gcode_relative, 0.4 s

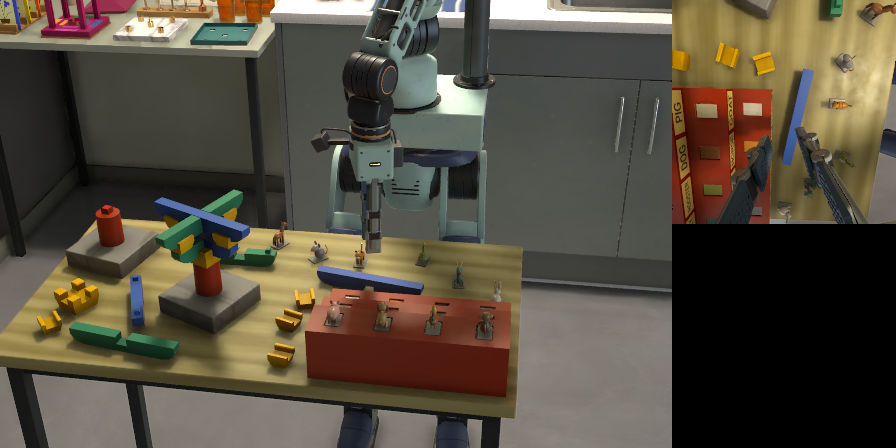R 479 0 128, 1 -1 -100, -96 -29 -1, 36. Base. Camera 1847 224 927, -85 -18 -49, -19 98 -3

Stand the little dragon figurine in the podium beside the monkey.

G91 G1 X-36.2 Y43.7 Z-13.7 A0.0 B0.2 C30.4 S36.2
